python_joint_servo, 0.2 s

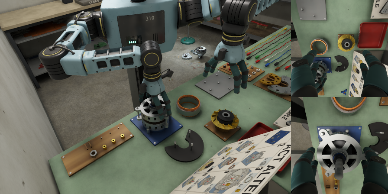R joints 87 19 -88 106 -93 92 -123, 386 2 110, 0 0 -100, 87 49 0, 112, tips 19 -66 131, 19 65 131, -19 66 131, -19 -66 131. L joints 127 59 -113 114 -70 91 80, 423 241 221, 0 0 -100, 87 49 0, 110, tips 19 63 131, 19 -63 131, -19 -63 131, -19 63 132. Torso joints 698. Base. Camera 917 -51 611, -76 3 -65, 11 99 -9
right.servo_j([1.513, 0.339, -1.532, 1.853, -1.616, 1.606, -2.144])
right.gripper.move(0.112)
right.move_thumb(0.019, -0.066, 0.131)
right.move_index(0.019, 0.065, 0.131)
right.move_middle(-0.019, 0.066, 0.131)
right.move_ring(-0.019, -0.066, 0.131)
left.servo_j([2.215, 1.034, -1.974, 1.982, -1.222, 1.595, 1.402])
left.gripper.move(0.110)
left.move_thumb(0.019, 0.063, 0.131)
left.move_index(0.019, -0.063, 0.131)
left.move_middle(-0.019, -0.063, 0.131)
left.move_ring(-0.019, 0.063, 0.132)
torso.move(0.698)
base.move(0.000, 0.000, 0.000)

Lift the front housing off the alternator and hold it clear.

right.servo_j([1.497, 0.342, -1.547, 1.856, -1.638, 1.587, -2.144])
right.move_index(0.019, 0.066, 0.132)
right.move_middle(-0.019, 0.067, 0.131)
right.move_ring(-0.019, -0.067, 0.131)
left.move_thumb(0.019, 0.064, 0.131)
left.move_index(0.019, -0.064, 0.131)
left.move_middle(-0.019, -0.064, 0.131)
